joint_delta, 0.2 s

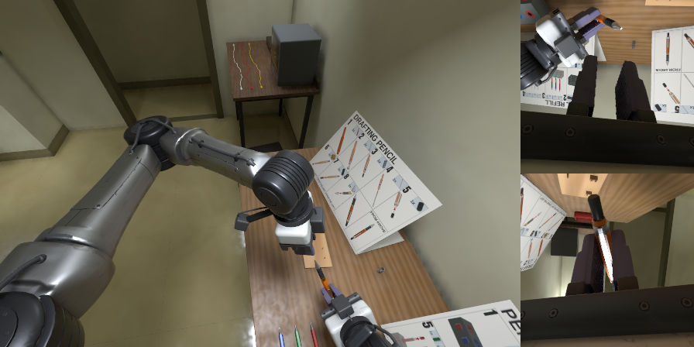R joints 47 37 -81 125 25 -52 20, 412 -6 144, 43 62 -66, -89 39 -21, 12. L joints 76 44 -70 130 86 -83 -155, 400 100 324, 8 -35 -93, 87 48 -11, 22. Torso joints 388. Base. Camera 216 51 752, 46 42 -78, 68 -74 0

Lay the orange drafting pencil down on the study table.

R579475444449676361447488 L502501502501504498500500 B500500500
